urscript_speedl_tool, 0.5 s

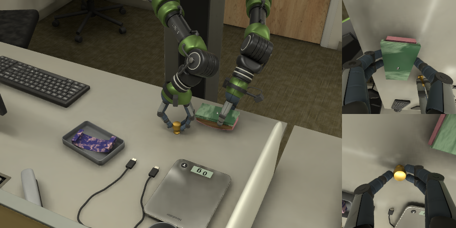R 13 873 1044, 0 100 -1, 100 0 -9, 25, tips 0 -21 146, 12 20 147, -12 21 147. L 167 864 1079, -23 97 12, -42 1 -91, 60, tips 0 38 145, 12 -38 147, -12 -38 146. Base. Camera 907, 0 62 78, 100 0 0

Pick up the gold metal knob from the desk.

speedl(in_tool([0.000, 0.000, 0.000, 0.00, 0.00, 0.00]), a=5) # right
rq_move(244) # right
set_thumb([0.000, 0.016, -0.006]) # right
set_index([0.000, -0.012, -0.003]) # right
set_middle([0.000, -0.012, -0.004]) # right
speedl(in_tool([0.000, 0.000, 0.001, 0.00, 0.00, 0.00]), a=5) # left
rq_move(166) # left
set_thumb([0.000, 0.000, 0.000]) # left
set_index([0.000, 0.000, 0.000]) # left
set_middle([0.000, 0.000, 0.000]) # left
set_base([0.000, 0.000, 0.000])
